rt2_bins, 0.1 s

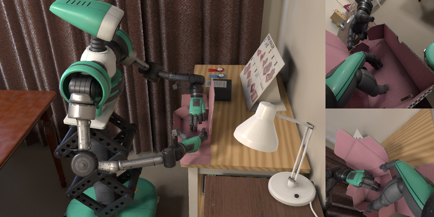R 451 -99 884, -18 98 -7, 98 17 -13, 96, tips 15 -12 123, 24 106 124, 7 107 125, -10 41 66, -21 40 59. L 455 40 818, 1 -1 -100, -6 100 -1, 50, tips 15 -14 125, 24 -80 126, 6 -79 126, -10 -40 66, -21 -39 60. Base. Camera 560 -1391 1798, -15 84 -52, 99 14 -5

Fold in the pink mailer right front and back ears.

0 127 130 125 129 118 128 0 128 128 128 128 128 128 128 128 128 128 128 128 128 128 128 128 128 128 128 128 128 160 128 128 128 128 128 128 128 128 128 128 128 128 128 128 128 128 128 128
